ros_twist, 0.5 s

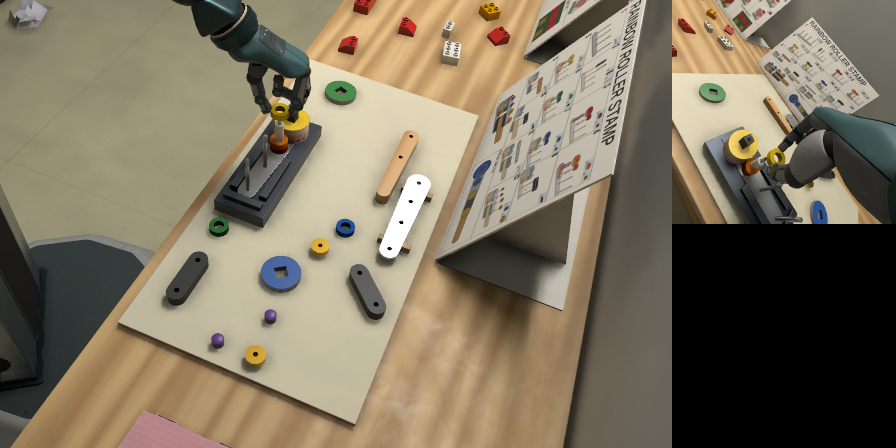R 440 -95 127, 0 0 -100, 96 -28 0, 13, tips 15 28 124, 16 66 125, 6 45 63. Base. Camera 289 -805 763, 22 59 -78, 97 -24 10

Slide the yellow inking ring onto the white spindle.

twist: {linear: {x: -0.001, y: 0.003, z: -0.004}, angular: {x: 0.00, y: 0.00, z: 0.01}}
gripper: {position: 0.000}
thumb: {thumb_x: 0.000, thumb_y: 0.000, thumb_z: 0.000}
index: {index_x: 0.000, index_y: 0.000, index_z: 0.000}
middle: {middle_x: 0.000, middle_y: 0.000, middle_z: 0.000}
cmd_vel: {linear: {x: 0.000, y: 0.000}, angular: {z: 0.000}}
